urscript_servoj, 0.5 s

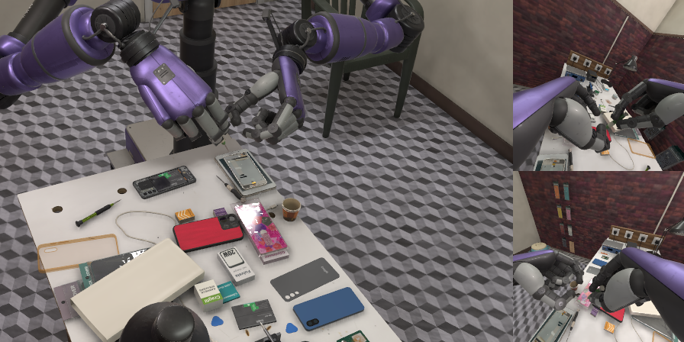R joints 46 47 -21 118 65 -81 48, 748 -298 258, -1 48 -88, 100 7 3, 0, tips 27 68 217, 42 92 219, 11 92 218, -18 75 98, -39 73 89. L joints 69 18 -76 108 18 -52 125, 748 -231 234, 8 -88 -47, -100 -9 0, 12, tips 29 -54 196, 30 -110 198, 11 -76 130, -17 -70 116, -37 -69 104. Torso joints 397. Camera 1810 -852 1126, -65 42 -64, 48 87 8
servoj([0.8038, 0.8263, -0.3635, 2.0543, 1.1306, -1.4050, 0.8358]) # right
rq_move(255) # right
set_thumb([0.027, 0.068, 0.217]) # right
set_index([0.042, 0.092, 0.219]) # right
set_middle([0.011, 0.092, 0.218]) # right
set_ring([-0.018, 0.075, 0.098]) # right
set_little([-0.039, 0.073, 0.089]) # right
servoj([1.2006, 0.3219, -1.3240, 1.8933, 0.3192, -0.9093, 2.1884]) # left
rq_move(236) # left
set_thumb([0.029, -0.054, 0.196]) # left
set_index([0.030, -0.110, 0.198]) # left
set_middle([0.011, -0.076, 0.130]) # left
set_ring([-0.017, -0.070, 0.116]) # left
set_little([-0.037, -0.069, 0.104]) # left
set_torso([0.397])

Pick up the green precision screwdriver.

servoj([0.8032, 0.8395, -0.3834, 2.1073, 1.0648, -1.4473, 0.9192]) # right
set_thumb([0.027, 0.075, 0.216]) # right
set_index([0.041, 0.089, 0.218]) # right
set_middle([0.010, 0.089, 0.217]) # right
set_ring([-0.018, 0.075, 0.097]) # right
set_little([-0.038, 0.073, 0.089]) # right
servoj([1.2320, 0.3257, -1.3575, 1.9189, 0.3003, -0.9833, 2.1473]) # left
rq_move(237) # left
set_index([0.030, -0.109, 0.198]) # left
set_ring([-0.017, -0.071, 0.116]) # left
set_little([-0.037, -0.068, 0.103]) # left
